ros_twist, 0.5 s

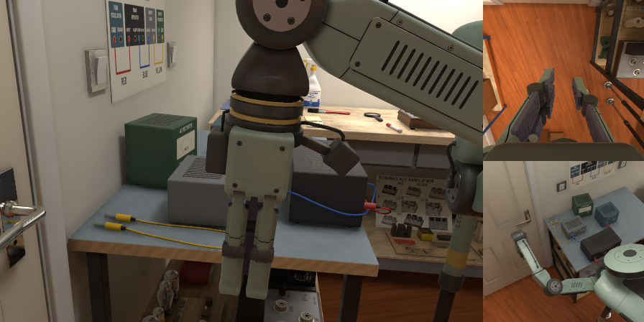R 744 218 162, 6 -3 -100, -34 -94 0, 25. Base. Camera 845 551 386, -25 -92 -31, -97 25 4

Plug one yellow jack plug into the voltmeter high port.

twist: {linear: {x: 0.051, y: -0.188, z: -0.034}, angular: {x: 0.00, y: -0.01, z: -0.11}}
gripper: {position: 0.028}
cmd_vel: {linear: {x: 0.000, y: 0.000}, angular: {z: 0.000}}
